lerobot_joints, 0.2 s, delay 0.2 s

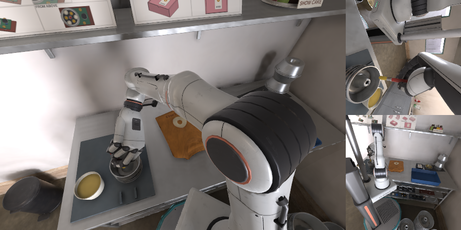R joints -61 21 96 -95 -126 30, 116 475 1136, -55 44 -71, -59 -80 -3, 7, tips 21 52 176, 34 81 177, 8 79 179, -14 61 79, -31 59 72. Torso joints 583. Base. Head 26 50. Camera 10 192 1645, 58 28 -77, 44 -90 0
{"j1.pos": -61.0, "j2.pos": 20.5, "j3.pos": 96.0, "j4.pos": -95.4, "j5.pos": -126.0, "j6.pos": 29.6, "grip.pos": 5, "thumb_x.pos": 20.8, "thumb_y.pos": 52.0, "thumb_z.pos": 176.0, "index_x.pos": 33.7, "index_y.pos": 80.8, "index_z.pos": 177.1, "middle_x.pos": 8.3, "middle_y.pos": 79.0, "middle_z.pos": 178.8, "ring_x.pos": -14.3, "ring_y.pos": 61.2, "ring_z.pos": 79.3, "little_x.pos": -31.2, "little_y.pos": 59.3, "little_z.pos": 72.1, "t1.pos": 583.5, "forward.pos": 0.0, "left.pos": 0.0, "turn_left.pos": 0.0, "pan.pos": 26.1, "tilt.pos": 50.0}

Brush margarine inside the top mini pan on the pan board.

{"j1.pos": -60.6, "j2.pos": 20.8, "j3.pos": 96.1, "j4.pos": -95.0, "j5.pos": -126.7, "j6.pos": 29.7, "grip.pos": 0, "thumb_x.pos": 21.8, "thumb_y.pos": 68.0, "thumb_z.pos": 171.0, "index_x.pos": 31.7, "index_y.pos": 71.8, "index_z.pos": 174.1, "middle_x.pos": 8.5, "middle_y.pos": 71.1, "middle_z.pos": 174.9, "ring_x.pos": -14.5, "ring_y.pos": 61.6, "ring_z.pos": 78.9, "little_x.pos": -30.6, "little_y.pos": 59.2, "little_z.pos": 72.1, "t1.pos": 583.5, "forward.pos": 0.0, "left.pos": 0.0, "turn_left.pos": 0.0, "pan.pos": 26.1, "tilt.pos": 50.0}
